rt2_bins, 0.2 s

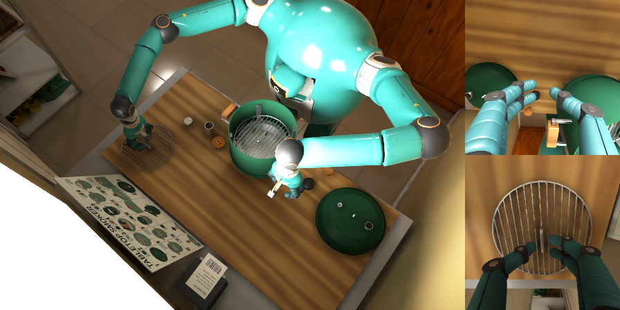R 599 -297 918, 0 0 -100, 99 12 0, 20, tips 0 -19 146, 12 18 147, -12 18 146. L 438 229 1069, -1 1 -100, 7 -100 -1, 20, tips 0 19 145, 12 -18 147, -12 -18 146. Base. Camera 767 418 2087, -27 -33 -90, -69 72 -6

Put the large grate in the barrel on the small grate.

0 127 128 114 130 127 130 225 128 131 128 128 124 128 128 125 128 128 128 128 128 128 128 215 128 128 128 128 128 128 128 128 128 128 128 128
